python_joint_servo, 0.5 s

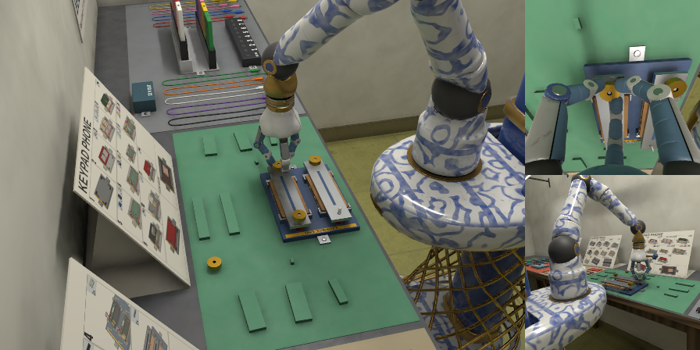R joints -30 31 -55 125 37 43 165, 405 -103 52, -1 0 -100, -83 56 1, 18, tips 0 -19 146, 12 5 144, -12 14 145. Torso joints 503. Base. Camera 662 822 768, -18 -77 -62, -97 23 -1
arm.servo_j([-0.532, 0.533, -0.968, 2.184, 0.643, 0.756, 2.872])
arm.gripper.move(0.018)
arm.move_thumb(0.000, -0.019, 0.146)
arm.move_index(0.012, 0.005, 0.144)
arm.move_middle(-0.012, 0.014, 0.145)
torso.move(0.503)
base.move(0.000, 0.000, 0.000)

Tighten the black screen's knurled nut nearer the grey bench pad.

arm.servo_j([-0.538, 0.533, -0.970, 2.179, 0.642, 0.761, 2.880])
arm.gripper.move(0.022)
arm.move_thumb(0.000, -0.021, 0.146)
arm.move_index(0.015, 0.006, 0.145)
arm.move_middle(-0.014, 0.016, 0.146)
